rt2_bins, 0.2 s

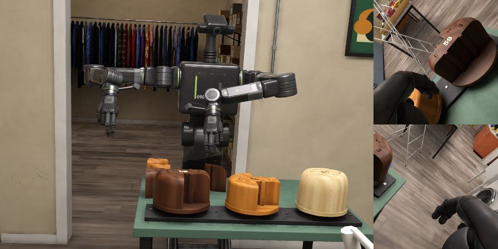R 419 -419 263, 0 0 -100, 100 0 0, 70, tips 15 4 125, 24 89 126, 7 89 125, -9 40 66, -22 39 60. L 442 -26 202, 4 12 -99, -98 17 -2, 71, tips 15 -4 124, 24 -90 125, 6 -90 125, -10 -40 66, -21 -39 60. Base. Camera 2022 -219 623, -98 6 -20, 5 100 5

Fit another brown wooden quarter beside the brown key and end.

0 128 128 128 128 128 128 70 128 128 128 128 128 128 128 128 128 128 128 128 128 128 128 95 136 115 133 125 118 65 128 128 128 128 128 128 128 128 128 128 128 128 128 128 128 128 128 128
